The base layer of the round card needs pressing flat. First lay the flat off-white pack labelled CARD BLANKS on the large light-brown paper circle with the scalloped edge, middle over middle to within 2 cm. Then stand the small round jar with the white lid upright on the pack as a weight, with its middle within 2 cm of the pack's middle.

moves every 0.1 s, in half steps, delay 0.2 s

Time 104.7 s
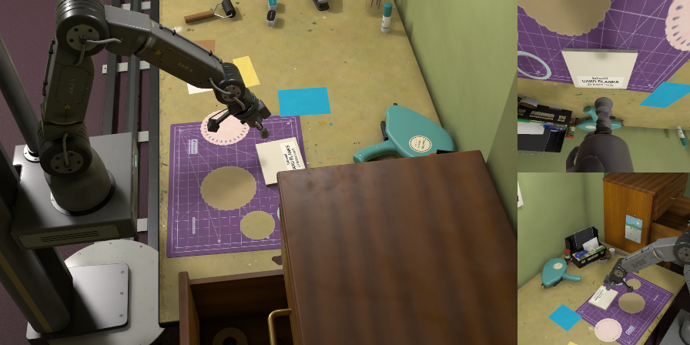C551 R490806525540592506466509594040e405704510

R507508496506508499500
hold
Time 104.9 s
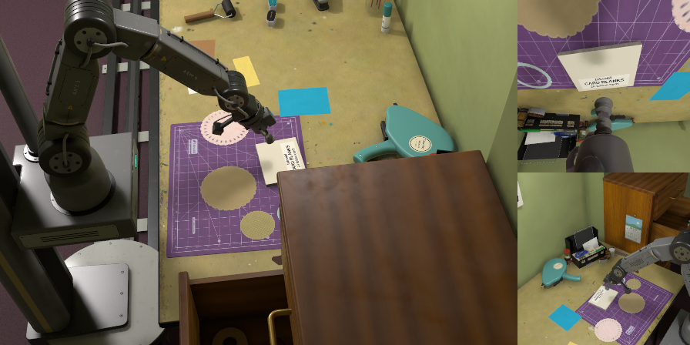C551 R492808524541591508474503597040e408705510

R499500502500500500500
hold
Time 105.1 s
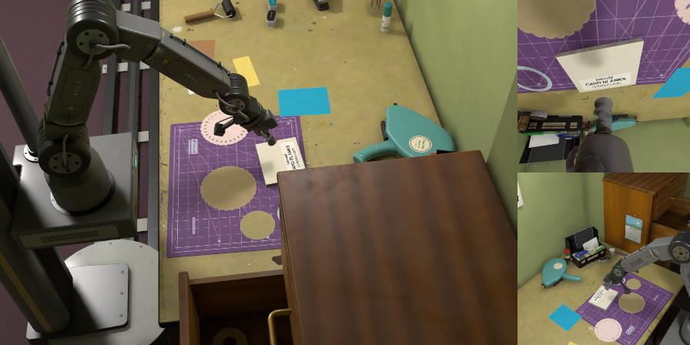C551 R492808524541591508475503597040e408705510

R502506501498500509500
R507518502497500519500
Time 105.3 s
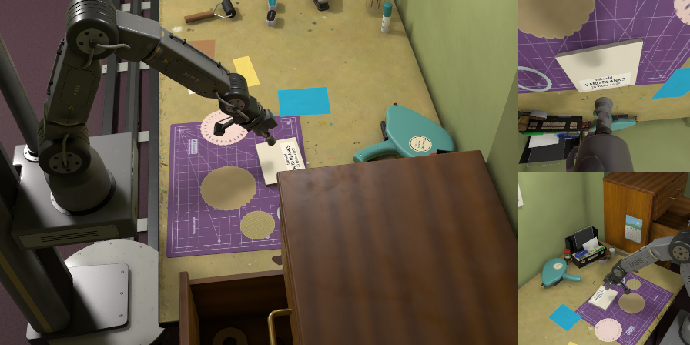C551 R492808524541591508475503597040e408705510

R511528501494500526500
R511530501495500530500
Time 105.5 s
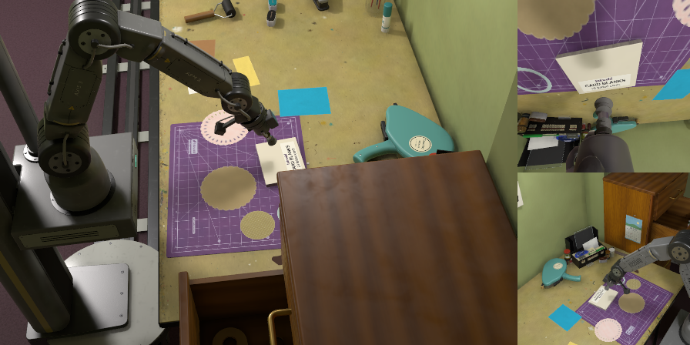C551 R493810524535594506475503597040e411706511

R511532501494500533500
R511534501494500533460
